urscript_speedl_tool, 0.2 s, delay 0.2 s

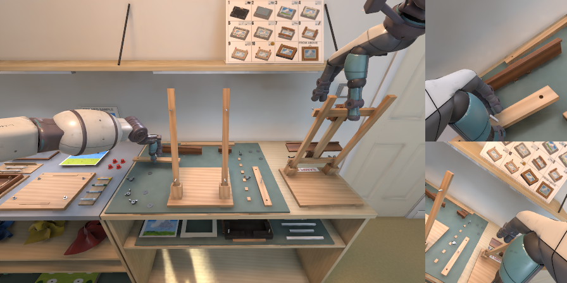R 307 132 422, 0 100 0, 0 0 100, 119, tips 21 -14 152, 30 130 154, 6 130 155. L -300 526 741, -1 100 0, -1 0 -100, 24, tips 20 -34 153, 33 -77 155, 9 -79 153. Base. Head 0 30. Camera 1442, 0 50 87, 100 0 0

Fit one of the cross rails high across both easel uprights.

speedl(in_tool([0.000, 0.000, 0.000, 0.00, 0.00, 0.00]), a=5) # right
rq_move(0) # right
set_thumb([0.000, 0.000, 0.000]) # right
set_index([0.000, 0.000, 0.000]) # right
set_middle([0.000, 0.000, 0.000]) # right
speedl(in_tool([0.007, 0.058, -0.075, 0.09, 0.13, 0.06]), a=5) # left
rq_move(236) # left
set_thumb([0.000, 0.000, 0.000]) # left
set_index([0.000, 0.000, 0.000]) # left
set_middle([0.000, 0.000, 0.000]) # left
set_base([0.000, 0.000, 0.00])
set_head([0.00, 0.00])
